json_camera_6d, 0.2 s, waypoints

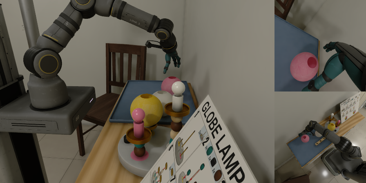R 156 -100 932, 2 93 37, 56 -31 77, 81, tips 13 -25 95, 17 102 95, 3 103 97. Base. Camera 410, -3 -93 -38
{"arm": {"position": [0.156, -0.100, 0.932], "rotation": [-0.827, -0.195, 0.527, 0.562, -0.314, 0.765], "gripper": 0.081, "thumb": [0.013, -0.025, 0.095], "index": [0.017, 0.102, 0.095], "middle": [0.003, 0.103, 0.097]}, "base": [0.000, 0.000, 0.000]}

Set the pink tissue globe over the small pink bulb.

{"arm": {"position": [0.163, -0.084, 0.956], "rotation": [-0.823, -0.191, 0.535, 0.568, -0.319, 0.759], "gripper": 0.081, "thumb": [0.012, -0.025, 0.095], "index": [0.017, 0.102, 0.095], "middle": [0.003, 0.104, 0.097]}, "base": [0.000, 0.000, 0.000]}
